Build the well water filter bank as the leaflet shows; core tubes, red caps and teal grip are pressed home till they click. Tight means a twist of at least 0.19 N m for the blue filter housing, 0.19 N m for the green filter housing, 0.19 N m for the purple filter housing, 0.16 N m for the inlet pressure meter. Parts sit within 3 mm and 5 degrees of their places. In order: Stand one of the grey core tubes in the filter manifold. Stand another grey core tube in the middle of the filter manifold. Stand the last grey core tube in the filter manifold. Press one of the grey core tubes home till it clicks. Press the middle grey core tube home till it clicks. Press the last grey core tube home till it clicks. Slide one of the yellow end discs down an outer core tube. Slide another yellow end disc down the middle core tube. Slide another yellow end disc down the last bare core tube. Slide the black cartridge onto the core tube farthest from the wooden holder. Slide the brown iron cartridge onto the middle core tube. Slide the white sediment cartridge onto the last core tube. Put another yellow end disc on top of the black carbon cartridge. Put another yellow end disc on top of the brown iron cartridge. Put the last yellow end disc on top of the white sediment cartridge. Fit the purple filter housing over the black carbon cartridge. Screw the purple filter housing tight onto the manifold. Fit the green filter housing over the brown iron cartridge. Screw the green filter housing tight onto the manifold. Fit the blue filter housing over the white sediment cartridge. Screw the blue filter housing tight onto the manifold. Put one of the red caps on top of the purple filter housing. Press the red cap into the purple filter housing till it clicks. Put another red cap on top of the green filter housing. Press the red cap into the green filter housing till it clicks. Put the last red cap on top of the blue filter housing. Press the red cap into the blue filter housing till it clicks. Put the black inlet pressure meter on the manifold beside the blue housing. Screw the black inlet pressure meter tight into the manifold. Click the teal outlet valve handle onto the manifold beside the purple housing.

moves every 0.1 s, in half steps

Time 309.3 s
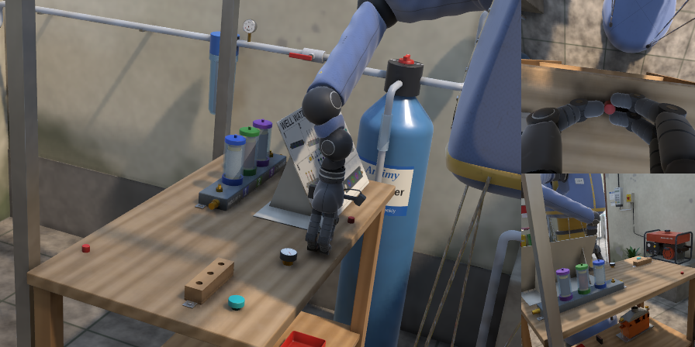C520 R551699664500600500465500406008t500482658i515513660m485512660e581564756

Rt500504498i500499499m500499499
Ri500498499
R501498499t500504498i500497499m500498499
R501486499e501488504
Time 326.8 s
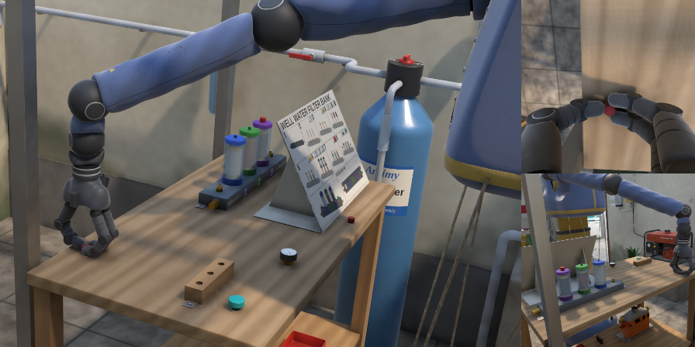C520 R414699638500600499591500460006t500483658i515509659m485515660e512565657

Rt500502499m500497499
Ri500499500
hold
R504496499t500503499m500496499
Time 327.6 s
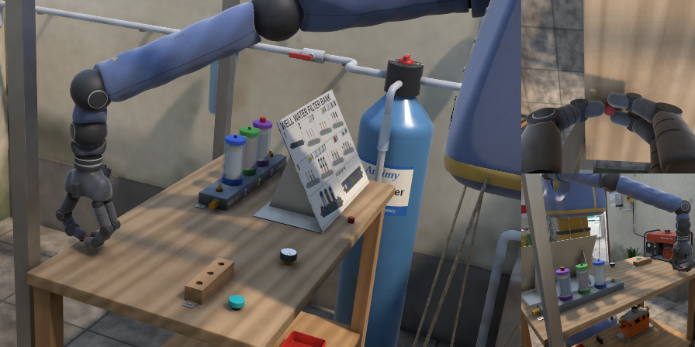C520 R415694639500600500591500460005t500484658i515508659m485514661e512560663

R541432554
R553438573t500504498i500498499m500495497
R561448585
R562454589
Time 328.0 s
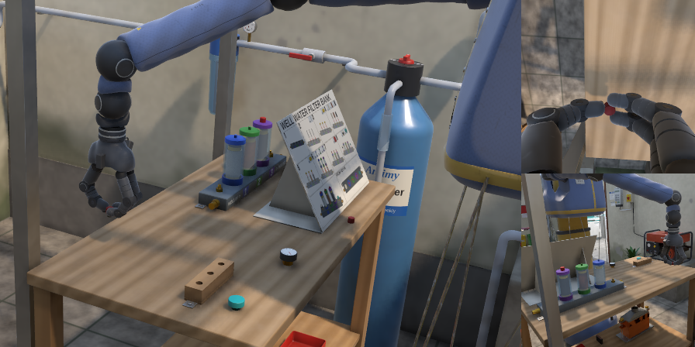C520 R425681653499600500591501460004t500484658i515508659m485514660e517547690

R565462592
R565462589
R565464589e548466591
R562464589
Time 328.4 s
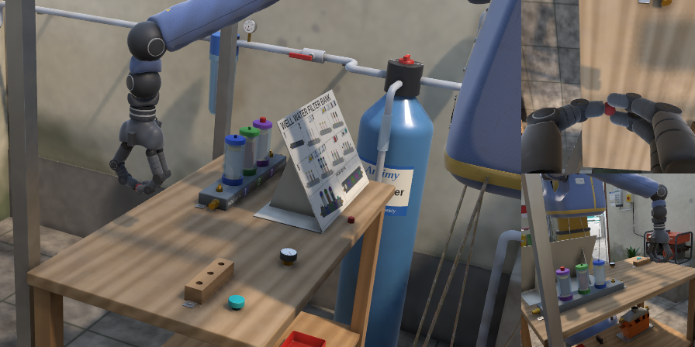C520 R441673675499600500591501460004t500484658i515508659m485514660e528539713

R565466589
R565466589501500499500
R564464591
R564464591
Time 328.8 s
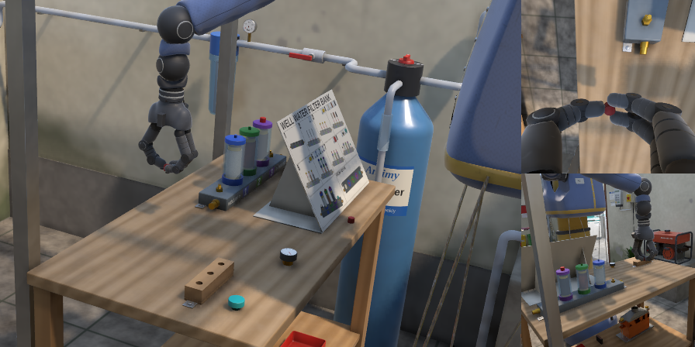C520 R455666694499600500591501460004t500484658i515508659m485514660e542532732

R561464588e559470565
R564466588
R564464588
R565466589
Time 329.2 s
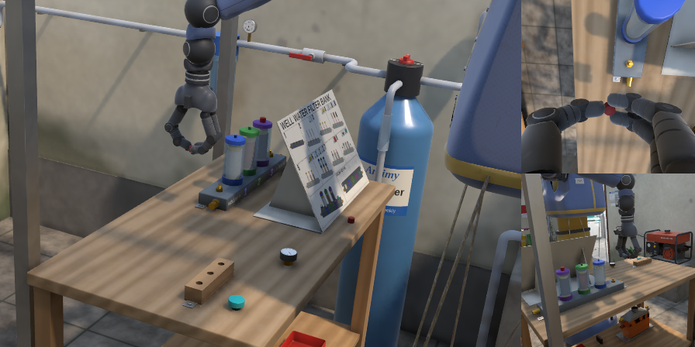C520 R468659713499600500591501460004t500484658i515508659m485514660e558525747

R562464589
R562464589e567474547
R564464588
R562464587
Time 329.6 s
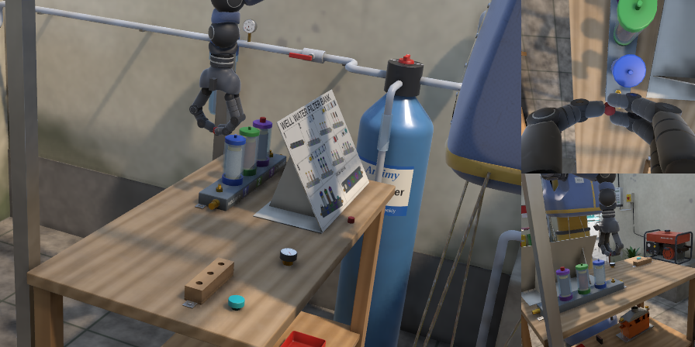C520 R480652731499600500592501460004t500484658i515508659m485514660e575519759

R564468588
R562466589
R564470591e568482530
R564478588
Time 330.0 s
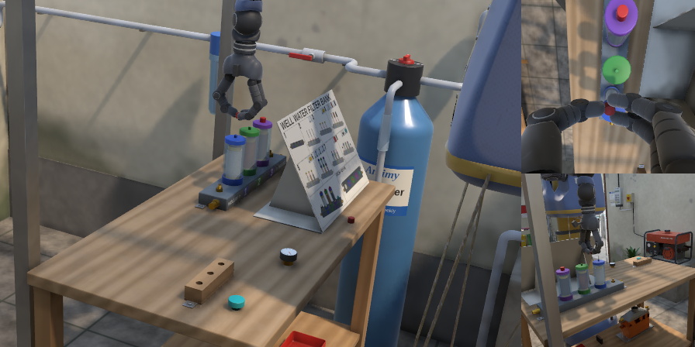C520 R496646752499600500592501460004t500484658i515508659m485514660e592515767

R549500569
R533522545501500499500
R516532521
R505526506
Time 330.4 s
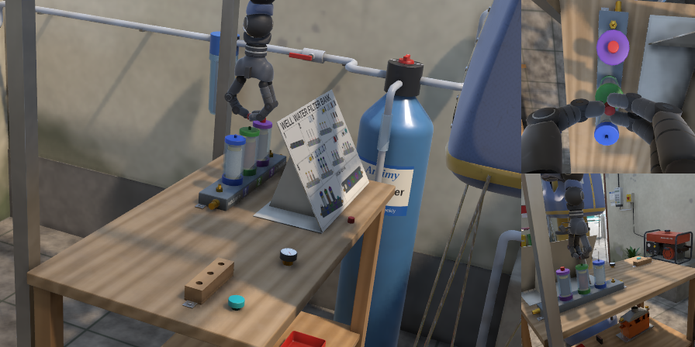C520 R502651761500600500592500460004t500484658i515508659m485514660e599517770

R502516496
R502508496
hold
hold
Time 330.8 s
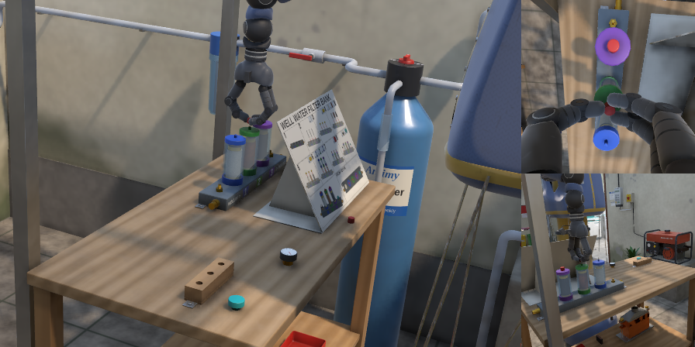C520 R502653761500600500592500460004t500484658i515508659m485514660e599518770

hold
hold
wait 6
Rt500504499i500499500m500494497
hold
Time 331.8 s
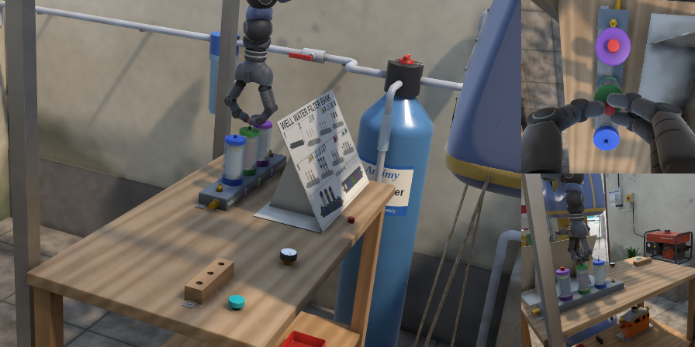C520 R502653761500600500592500460004t500484658i515508659m485514660e599518770

hold
hold
hold
R500496494
hold
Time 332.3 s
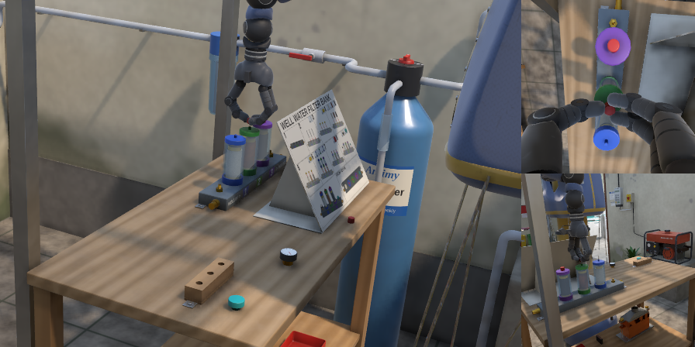C520 R502653761500600500592500460004t500484658i515508659m485514660e599518770

hold
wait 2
R501498499
R503500500500500497500
R501502499
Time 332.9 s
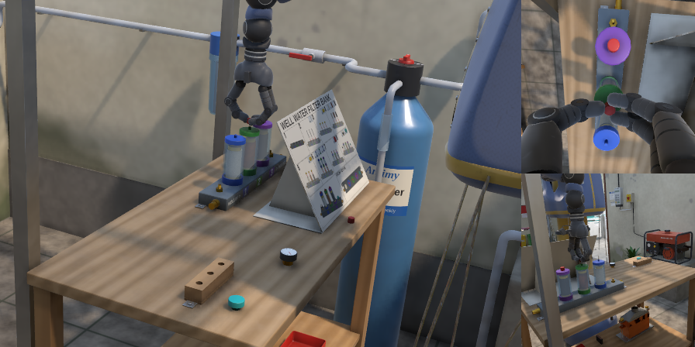C520 R502653761501600500592499460004t500484658i515508659m485514660e598518770

R500504497
R502504496
R503504497
R503506497
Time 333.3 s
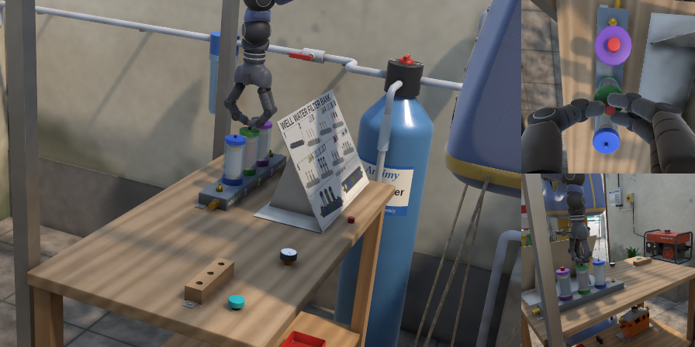C520 R502654761501600500592499460004t500484658i515508659m485514660e598519769

R502508496
R502508496
R500508497
R500508497
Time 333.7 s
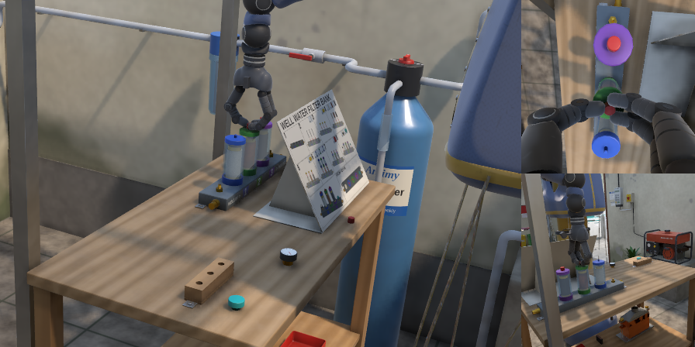C520 R502657761501600500592499460004t500484659i515508659m485514660e597520769

R502506496
R502496496
hold
hold
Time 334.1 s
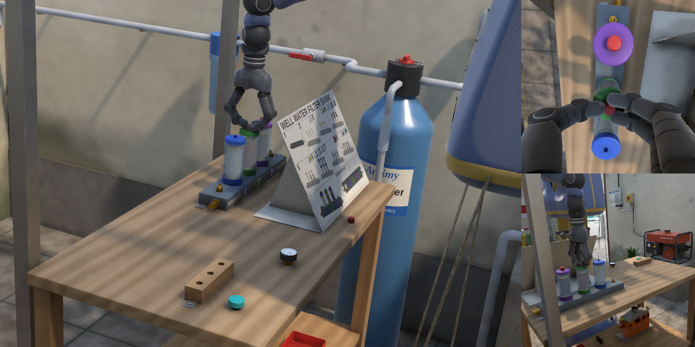C520 R502657761501600500592499460004t500484659i515508659m485513660e597521769

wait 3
Rm500495498
R502496496t500502499m500498499
R502494496t500499500i500501500m500501500
R502490496501500501500t500498500i500502500m500502500
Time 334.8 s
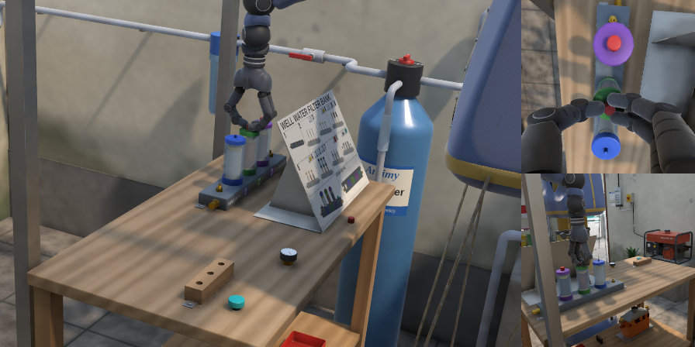C520 R502657761501600500592499460005t500483659i515508659m485514660e597521769

R502486496t500497500i500504500m500503500
R500484497t500496500i500505500m500504500
R501484499t500496500i500510501m500504500
R501486499t500499500m500502500
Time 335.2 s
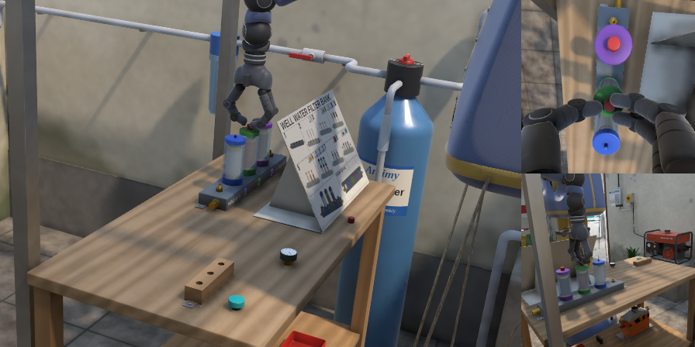C520 R502655761501600500592500460014t500479659i515513660m485518660e598519770

R503488497t500508500i500496501m500495500
R506490492t500508500i500495500m500495500
R509492489m500495500
Rt500504500i500494500m500495500
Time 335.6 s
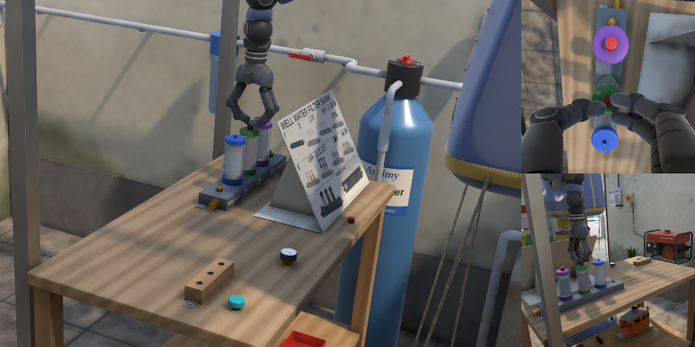C520 R503653760501600500592500460006t500485659i515513661m485515660e599519770

R503496494t500504500i500495500m500495500
R502500496i500495500m500495500
R502506496t500504500m500495500
R500508497t500503497i500496498m500497498
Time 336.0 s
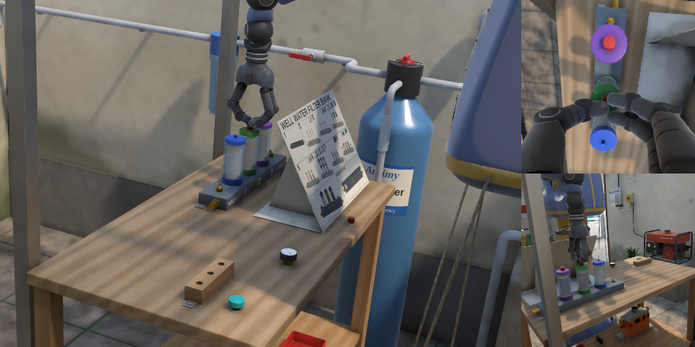C520 R503654760501600500592500460000t500490659i515507660m485509660e599519770

R503510497t500509494i500491495m500492495
R503512497t500516489i500486491m500486491
R503514497t500518488i500485490m500485490
R501516499t500515490i500486492m500487492
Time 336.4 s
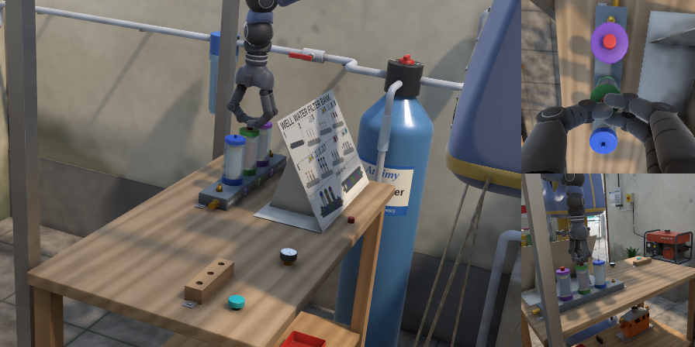C520 R503655760500600501592500460000t500496654i515503656m485504657e599520770

R503518497i500487493
R503522497t500513492i500487494
R503526497
R503530497t500513493
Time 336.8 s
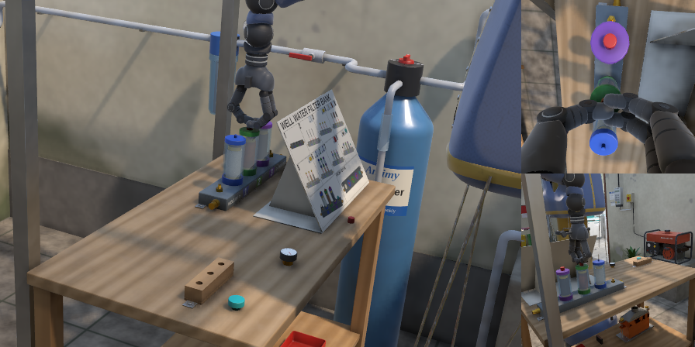C520 R503656760500600501592500460000t500496652i515503655m485503656e598521770

R503534497
R501498499
hold
hold
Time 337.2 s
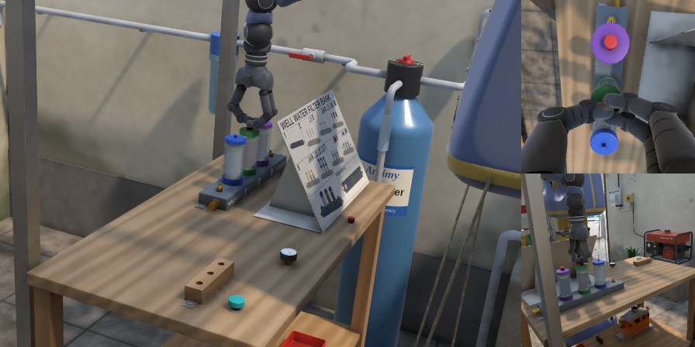C520 R503655760500600501592500460000t500496654i515503657m485503657e598521770

hold
hold
Rt500514491
R503500494t500512493i500489494m500490494
R503496494t500501498i500500498m500500498
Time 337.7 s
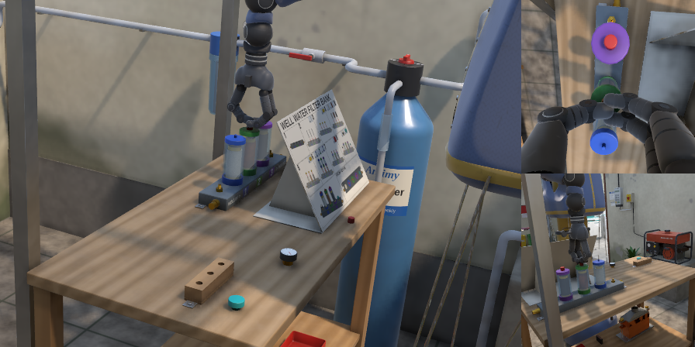C520 R503655760501600501592500460000t500496654i515503657m485504657e599520770

R503492494t500487503i500513502m500512502
R502488496t500481505i500517503m500517503
R503476497500502500500i500516504m500516503
R504456496500504500500i500510502
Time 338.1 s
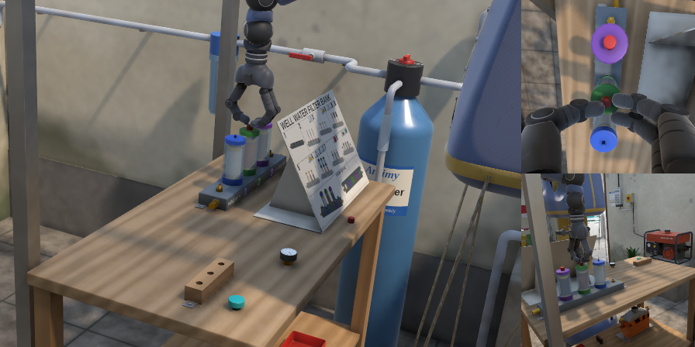C520 R503653760501600500591500459014t500481658i515517659m485518660e600520770

R507434493500508500500i500504501m500503501
R513410488500516500500t500499500m500501500e520464504
R525400480500522500500e529456506
R543402467500524500500e545466511
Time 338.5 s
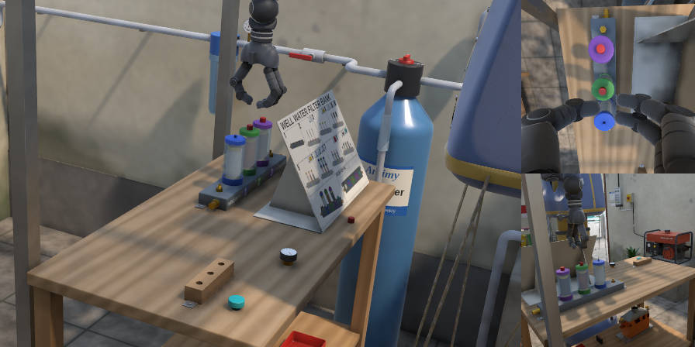C520 R506637758500600501586500450021t500477659i515521660m485521660e606512772

R562420455499526499500e555474513
R578442446499530499500e558464510
R587464438499532499500e556470508
R590482432499532499500
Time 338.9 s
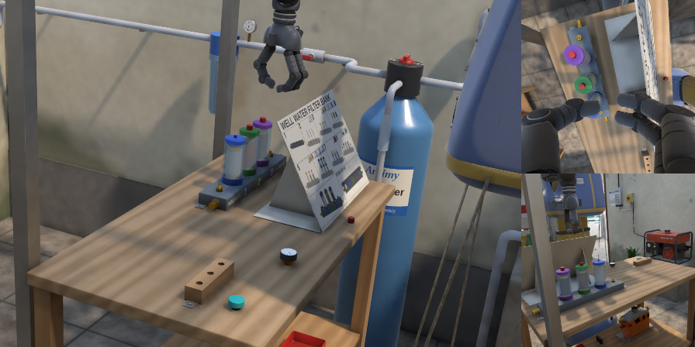C520 R521624747499600501574501433021t500477659i515521660m485521660e619504774

R592496432499532499500
R592504432499534499500
R592506432497536497500e556518511
R591504431497536497500e551514508
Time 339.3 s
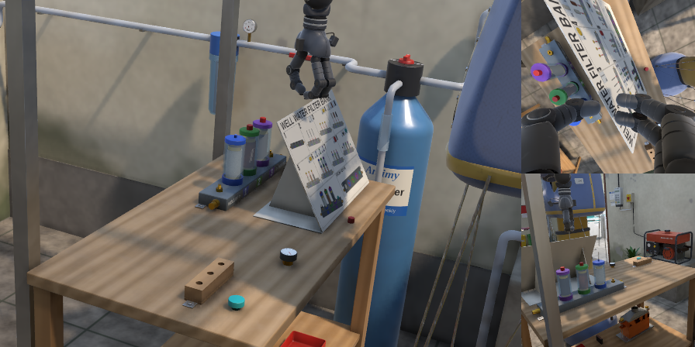C520 R540624733500600501555501417021t500477659i515521660m485521660e632507776

R590508432499534499500e549514507
R588518433499534499500
R584532437499534499500
R576554444499536499500
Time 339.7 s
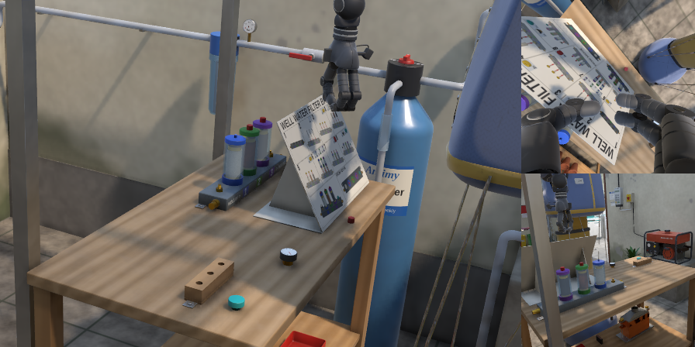C520 R558628719500600501532501405021t500477659i515521660m485521660e641511777

R565574452499536499500
R551588461497534500500
R541596468497532500500
R532602476499532501500
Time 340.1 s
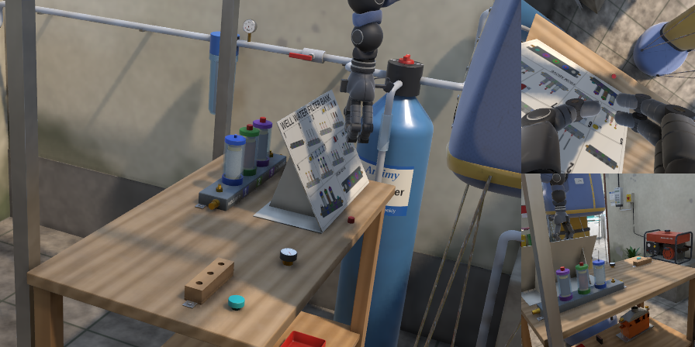C520 R569646711500600500507500400021t500477659i515521660m485521660e641521778

R525604480500530500500e491552502
R519606485499530501500e489546497
R512606489499528501500
R509610492500524503500
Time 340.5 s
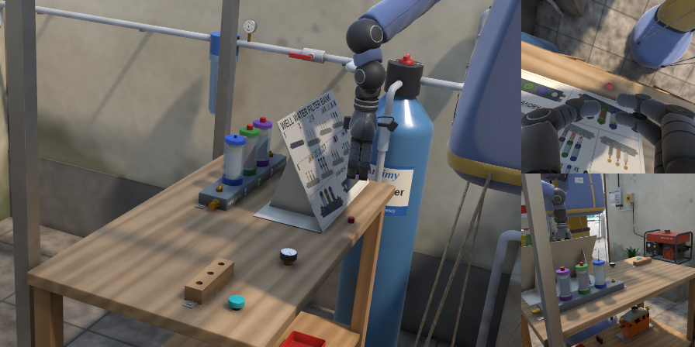C520 R573666708501600500487500401021t500477659i515521660m485521660e636532778

R507602493500520503500
R504588496500516503500e487544495
R503566497499512501500e490532495
R500542497e506530497
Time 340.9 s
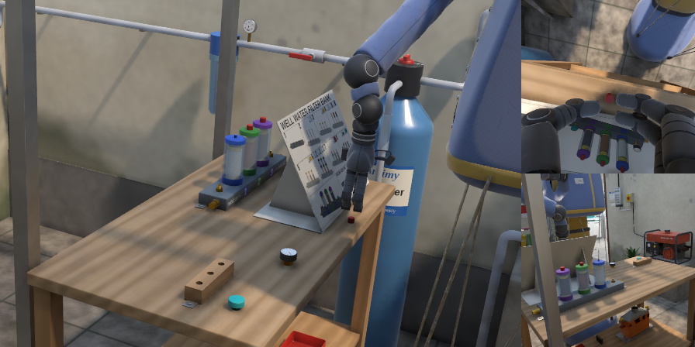C520 R574689707500600500472500404021t500477659i515521660m485521660e631542777

R500522497e511522498
R500512497e510514499
R500504497
hold
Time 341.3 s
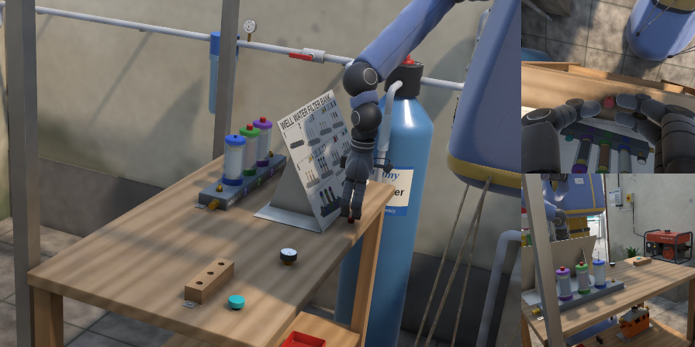C520 R574693707500600499472499404021t500477659i515521660m485521660e631545776

hold
hold
R499506499503500500500
R497518500
R499524499
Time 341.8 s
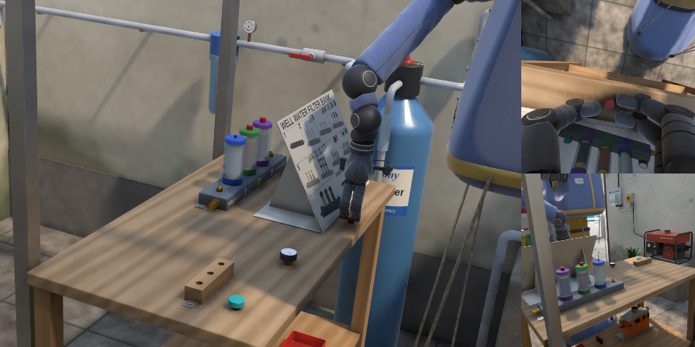C520 R574695707500600500472500404021t500477659i515521660m485521660e630547776

R499522499t500505500i500496500m500496500
R499514499t500506500i500495500m500495500
Ri500495500
Rt500504500i500495500m500495500
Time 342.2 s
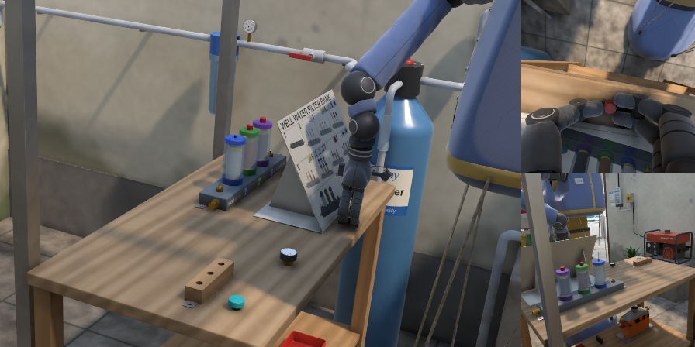C520 R573698708500600500472500404012t500482659i515517660m485517660e629548776

Rt500503500i500495500m500495500
R502500496500498500500t500503500i500495500m500495500
Rt500498500i500501500m500495500
Rm500495500
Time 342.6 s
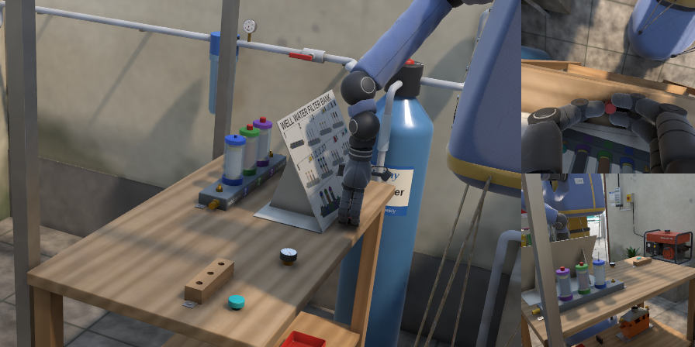C520 R573698707500600500473500404007t500484659i515514660m485513660e629548776

R501502499m500495500
Rt500501500i500499500m500501500
Rt500503499i500498500m500500499
R501498499t500505498i500496499m500498498
